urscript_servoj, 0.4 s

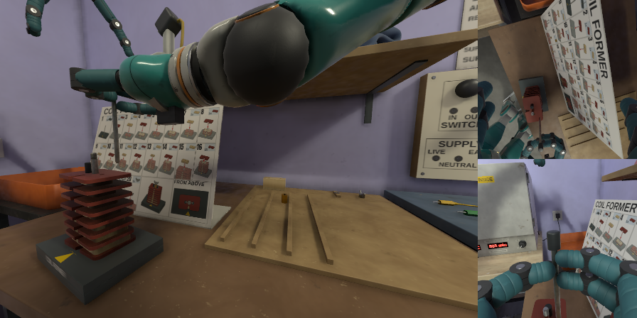R joints 138 43 -109 131 -22 -58 -139, 443 168 248, 49 87 -1, 87 -49 -2, 0, tips 0 -10 130, 12 6 131, -12 6 131. L joints 153 72 -89 67 -68 110 -10, 563 292 400, 14 -5 -99, 75 -64 14, 126, tips 0 75 145, 12 -74 147, -12 -74 147. Torso joints 355. Base. Head -3 6. Camera 183 -5 180, 99 -6 -10, -6 -100 0
servoj([2.4098, 0.7553, -1.9041, 2.2877, -0.3801, -1.0040, -2.4283]) # right
rq_move(255) # right
set_thumb([0.000, -0.010, 0.130]) # right
set_index([0.012, 0.006, 0.131]) # right
set_middle([-0.012, 0.006, 0.131]) # right
servoj([2.6634, 1.2589, -1.5460, 1.1637, -1.1933, 1.9157, -0.1717]) # left
rq_move(0) # left
set_thumb([0.000, 0.075, 0.145]) # left
set_index([0.012, -0.074, 0.147]) # left
set_middle([-0.012, -0.074, 0.147]) # left
set_torso([0.355])
set_base([0.000, 0.000, 0.0000])
set_head([-0.0595, 0.0983])

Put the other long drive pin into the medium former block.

servoj([2.4047, 0.7230, -1.8975, 2.2729, -0.3695, -1.0206, -2.4339]) # right
set_thumb([0.000, -0.006, 0.127]) # right
set_index([0.012, 0.002, 0.128]) # right
set_middle([-0.012, 0.002, 0.128]) # right
set_base([0.000, 0.000, 0.0003])
set_head([-0.0607, 0.1001])
